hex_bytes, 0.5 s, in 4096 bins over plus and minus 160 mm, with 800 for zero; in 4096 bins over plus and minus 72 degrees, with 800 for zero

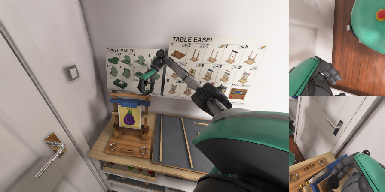R 22 289 511, 5 99 -16, -93 -2 -37, 30, tips 15 24 124, 24 70 125, 6 70 126, -10 40 64, -22 40 58. L -287 968 -307, 27 72 -65, 50 -67 -54, 25, tips 15 -27 124, 21 -67 126, 4 -66 125, -12 -68 122, -27 -70 109. Base. Head -36 31. Camera 1450, 1 53 85, 100 -1 0

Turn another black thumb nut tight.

8077FC7FB7FA7FE7F3B557FF8207FD7FA7E08008007DE8068007FF80E8077FA80E800800800800800800BCD800800800800800800800800800800800800800800800800800800800800
